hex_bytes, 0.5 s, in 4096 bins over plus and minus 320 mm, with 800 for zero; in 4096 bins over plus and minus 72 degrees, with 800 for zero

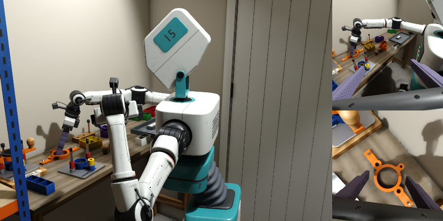R -503 629 1505, -36 93 -7, -18 0 98, 102. L -161 367 1124, -6 46 89, 97 -16 16, 128. Base. Camera 1515, 0 28 96, 100 0 0

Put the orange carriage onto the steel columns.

7BB80C8A280080080034A800800800800800800000800800800
